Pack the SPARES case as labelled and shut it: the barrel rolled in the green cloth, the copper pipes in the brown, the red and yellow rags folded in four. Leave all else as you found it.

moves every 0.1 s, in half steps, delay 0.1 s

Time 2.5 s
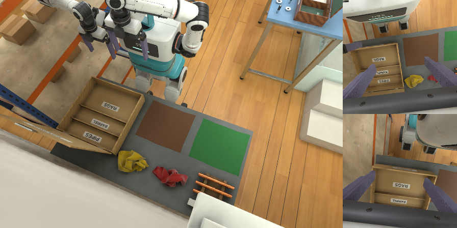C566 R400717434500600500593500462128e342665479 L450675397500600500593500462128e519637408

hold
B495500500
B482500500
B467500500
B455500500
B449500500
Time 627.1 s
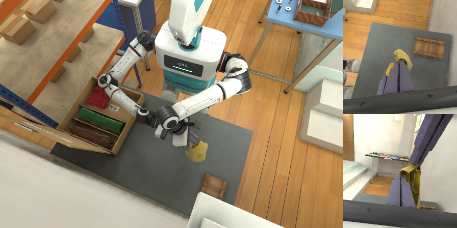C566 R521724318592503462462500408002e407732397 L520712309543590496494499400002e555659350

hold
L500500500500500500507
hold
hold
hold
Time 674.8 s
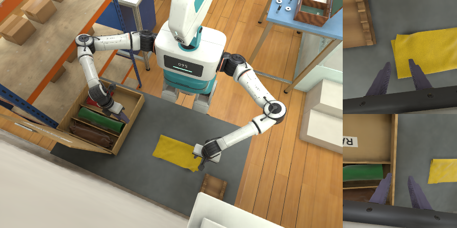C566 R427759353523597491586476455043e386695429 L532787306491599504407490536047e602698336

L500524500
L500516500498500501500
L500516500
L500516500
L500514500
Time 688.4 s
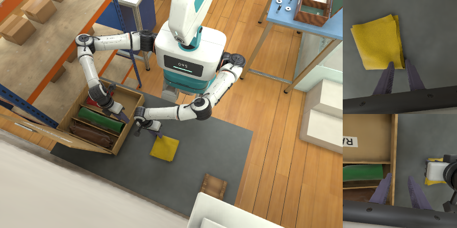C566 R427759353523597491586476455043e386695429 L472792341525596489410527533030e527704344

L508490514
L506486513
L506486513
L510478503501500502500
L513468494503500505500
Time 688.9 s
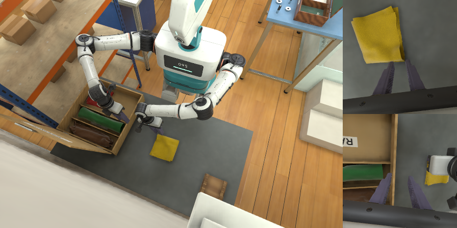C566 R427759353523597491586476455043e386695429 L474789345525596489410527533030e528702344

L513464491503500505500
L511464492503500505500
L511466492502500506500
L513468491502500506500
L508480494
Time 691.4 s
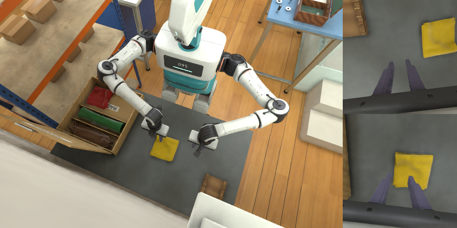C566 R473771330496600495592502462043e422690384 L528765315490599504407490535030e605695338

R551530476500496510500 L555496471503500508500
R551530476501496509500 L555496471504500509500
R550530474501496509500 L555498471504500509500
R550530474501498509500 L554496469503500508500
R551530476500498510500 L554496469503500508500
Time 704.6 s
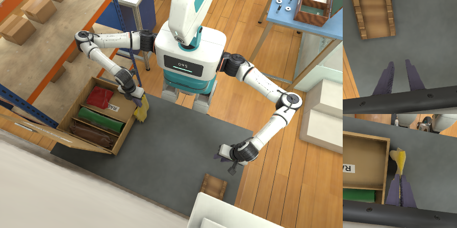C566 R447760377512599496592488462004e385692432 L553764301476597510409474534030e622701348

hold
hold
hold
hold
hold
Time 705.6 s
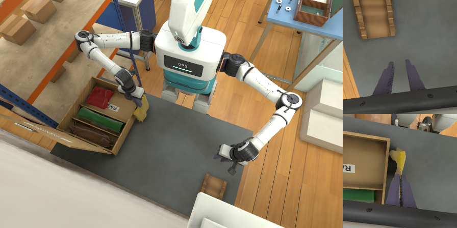C566 R447760377512599496592488462004e385692432 L553764301476597510409474534030e622701348

hold
hold
hold
hold
hold
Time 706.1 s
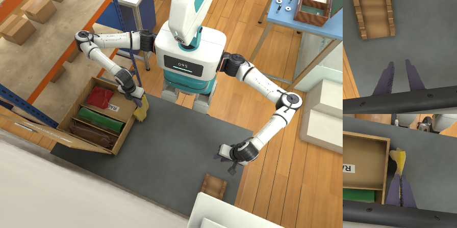C566 R447760377512599496592488462004e385692432 L553764301476597510409474534030e622701348

hold
R491500504499500498500
R479500508
R475502510499500498500
R475502510499500498500
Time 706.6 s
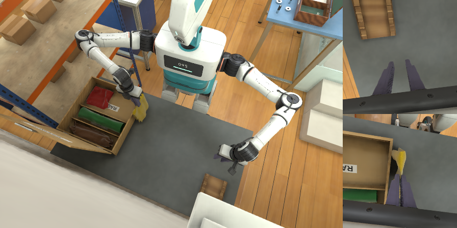C566 R444760378513599495591486462004e384694436 L553764301476597510409474534030e622701348

R475502510
R475502510
R477500509499500498500
R477500509
R477504509499500498500
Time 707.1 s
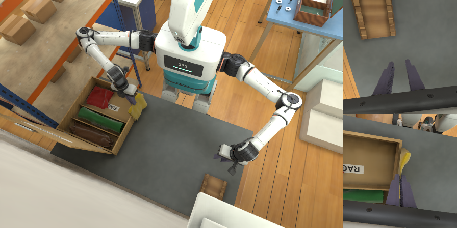C566 R437761380514599494591485462004e383697444 L553764301476597510409474534030e622701348

R479506508
R479506508
R479506508499500498500
R479508508
R477508509
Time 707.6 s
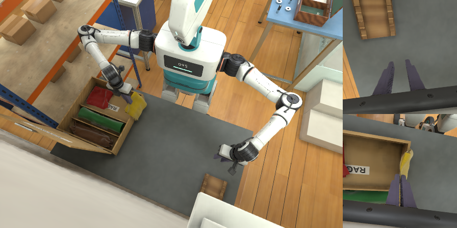C566 R431762383515599493591483462004e382700451 L553764301476597510409474534030e622701348

R475510510502500499500
R475512510500500497500
R475514510
R475514510499500498500
R485510506
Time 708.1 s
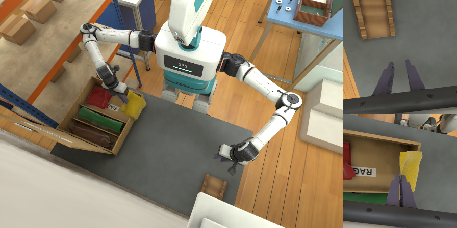C566 R424765386517598493591482462004e382704458 L553764301476597510409474534030e622701348

hold
hold
hold
hold
hold
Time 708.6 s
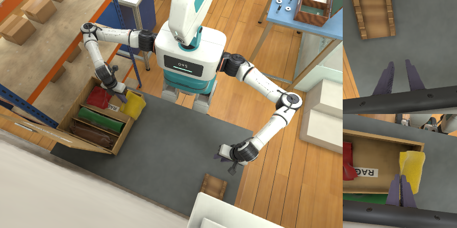C566 R423766386517598493591481462004e383705460 L553764301476597510409474534030e622701348

hold
hold
hold
hold
hold
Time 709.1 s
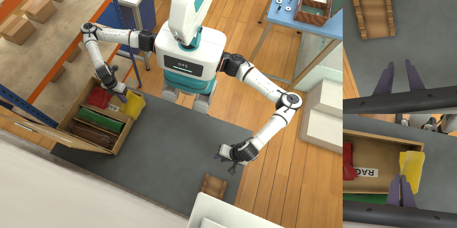C566 R423766386517598493591481462004e383705460 L553764301476597510409474534030e622701348

hold
hold
R491510504499500498500
R481522508498500497500
R478526511498500494500
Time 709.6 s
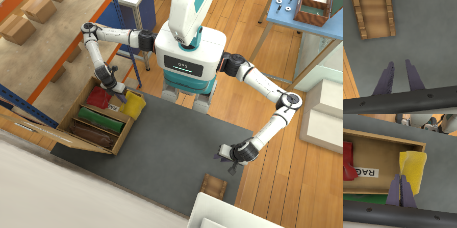C566 R422768387518598492591481463004e383705461 L553764301476597510409474534030e622701348

R478526511
R479526508499500498500
R479526508499500498500
R479526508498500497500
R479524508498500497500
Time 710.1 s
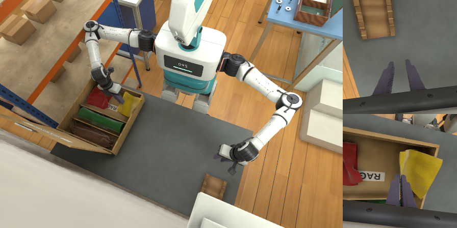C566 R416775389521597491590477463004e384708468 L553764301476597510409474534030e622701348

R475522510498500497500
R471520511
R469520512499500498500
R470520514499500496500
R474520511
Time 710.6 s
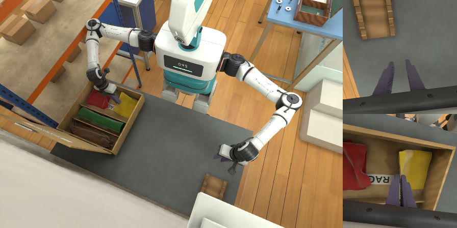C566 R409781392524596490589474464004e385710473 L553764301476597510409474534030e622701348

R479522508499500498500
R480524507499500498500
R480522507498500497500
R489514505
hold
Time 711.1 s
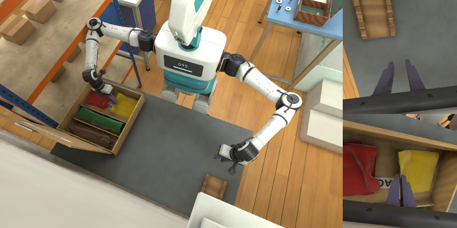C566 R403787395527596489589471464004e387711476 L553764301476597510409474534030e622701348

R500500500
hold
hold
R497504500502502499500
R494508502
R494512502
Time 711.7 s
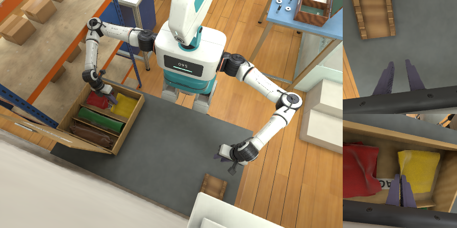C566 R402788395527596489588471463004e387711476 L553764301476597510409474534030e622701348

R495510503500500500510
R497506502
R497504502500500500518
R494500502
R492498503500500500508
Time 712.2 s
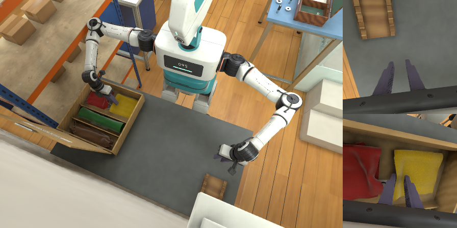C566 R401790395527596489588471463022e387711476 L553764301476597510409474534030e622701348

R491496504
R491496504
R488496504
R488494504
R486494505
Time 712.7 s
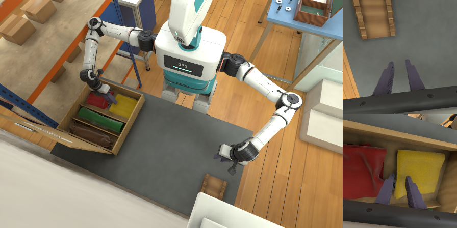C566 R398789396527596489588471463030e387711477 L553764301476597510409474534030e622701348

R489494505500500500503
R492496503
hold
hold
hold
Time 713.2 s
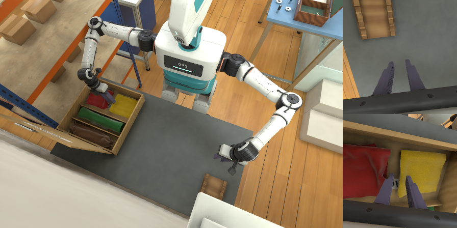C566 R396788397527596489588470463033e387711478 L553764301476597510409474534030e622701348

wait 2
R500496500 L500496500
R500484500e501490502 L500482500e500478500
R500466500e501474502 L500466500e499462498
R500454500e501460502 L500454500e499454498
R501450502e501454502 L500450500e499454498
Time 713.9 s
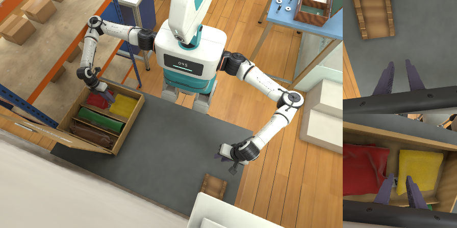C566 R396783397527596489588470463033e387709479 L553759301476597510409474534030e622697348

R501450502e501454502 L500450500e499454498
R500454500e500454500 L500454500e500454500
R500464500e499454498 L500464500e500456500
R500482500e499468498 L500482500e500472500
hold
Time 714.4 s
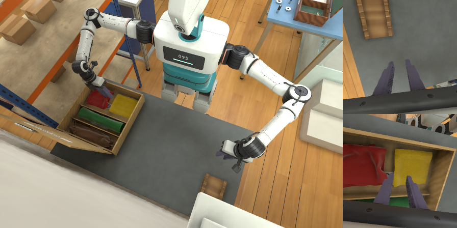C566 R396771397527596489588470463033e388696479 L553746301476597510409474534030e622684348

hold
hold
hold
R500496500500502500504
R498484497497508500500
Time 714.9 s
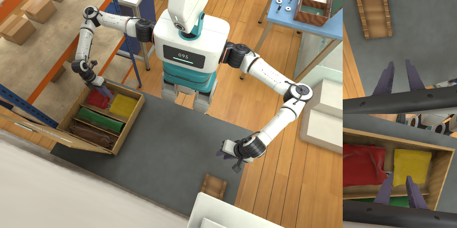C566 R396770397527596489588471463033e387695479 L553746301476597510409474534030e622683348

R497470492496512498507
R496460491496514498500
R496454488495516496504
R495450486493518497500
R494446485493520497503
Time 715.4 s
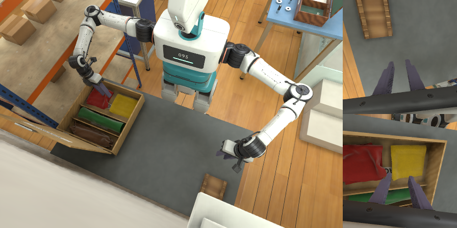C566 R396762395527595482583468455044e389695481 L553746301476597510409474534030e622683348

R492440481493520497500
R491438480493522497504
R490434475492522496500
R490430473492522496504
R488426469492524496500
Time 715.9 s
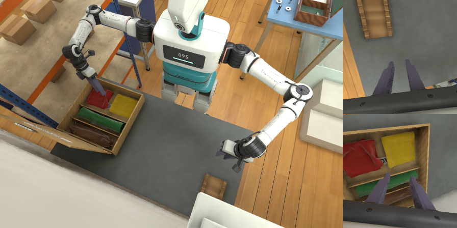C566 R393745390525592471572462441051e389695483 L553746301476597510409474534030e622683348

R487422468492524496503
R485420464492524496500
R483420463493526497504
R483420458492526496500
R482420457490526497500
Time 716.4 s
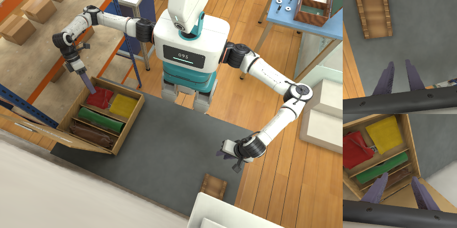C566 R389724381519589459555455429062e387692477 L553746301476597510409474534030e622683348

R482418454490526497500
R481420452490526497500
R479422449490526497500e493468456
R479424449490526497500e494462457
R477426447490528497500e497460458
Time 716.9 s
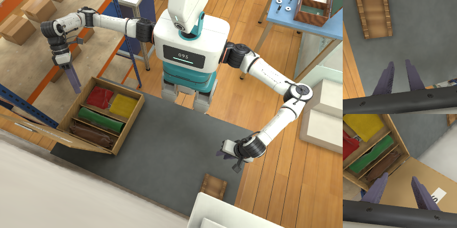C566 R384702368511585448534448422062e384686466 L553746301476597510409474534030e622683348

R477432447490528497500
R476436446490526497500
R478440445490524497500
R477446443490526497500
R478452445492526499500
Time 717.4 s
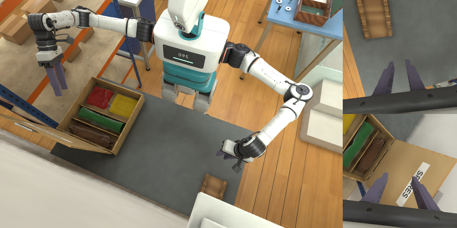C566 R377683354500580440513441421062e384675453 L553746301476597510409474534030e622683348

R476458446492524499500
R476462446492524499500
R477470447492522499500
R479476449492522499500
R480480451492522499500
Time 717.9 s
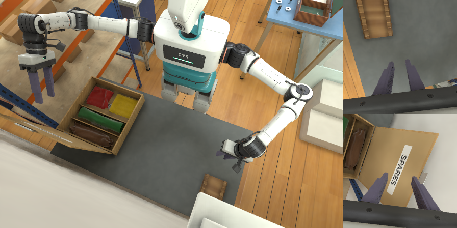C566 R371672339487576436493435424062e386667441 L553746301476597510409474534030e622683348

R481484452492520499500e514480471
R482490457493518497500
R483492458493518497500
R484498460494518499500 L500498500
R486502466494514499500
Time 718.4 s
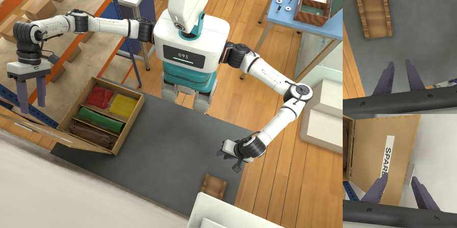C566 R366668326477572435478431431062e390662431 L553746301476597510409474534030e622683348

R492500479496508501500
hold
hold
hold
R496510491
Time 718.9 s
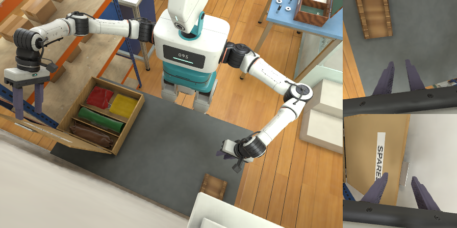C566 R364668321473571435473429435062e391661428 L553746301476597510409474534030e622683348

R492522481
R491528477
R493524476
R493524476
R491524477
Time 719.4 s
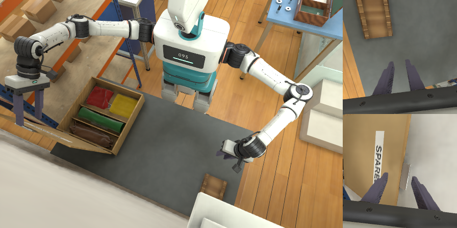C566 R362673317473571435473429435062e391663425 L553746301476597510409474534030e622683348

R491524477
R491522477499500498500
R495514486
R499504496500500500500
hold
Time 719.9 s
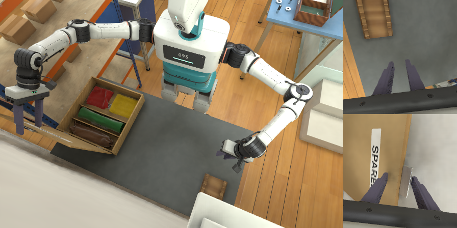C566 R359679311473571435472429435062e392665421 L553746301476597510409474534030e622683348

hold
R500500503500500500497
R500502503500500500495
R502502506
R503502508
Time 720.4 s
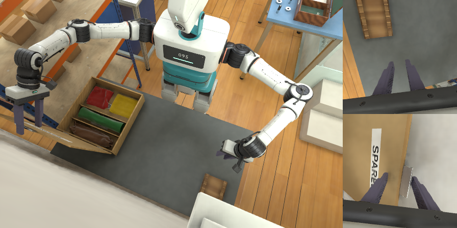C566 R360679311473571435473429435062e392665421 L553746301476597510409474534030e622683348

R503500510500500500497
R505498514500500500497
R506498515
R506498518502500499497
R508498521
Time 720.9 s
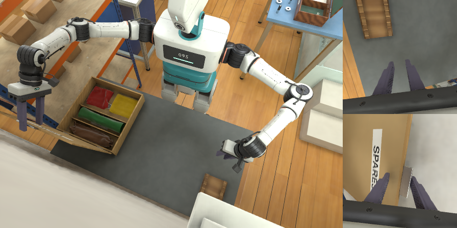C566 R361678314473570434473429435055e390666424 L553746301476597510409474534030e622683348

R508498521
R508496521
R508496521500500500496
R509496523
R509498523
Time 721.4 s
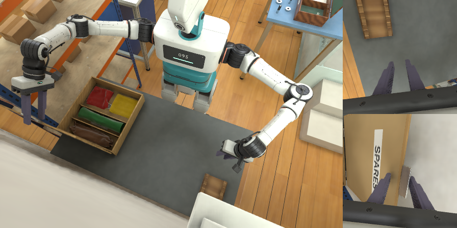C566 R363677320473571435473429435048e389666429 L553746301476597510409474534030e622683348

R509496520
R509496520
R510498525
R511500526
R511500526
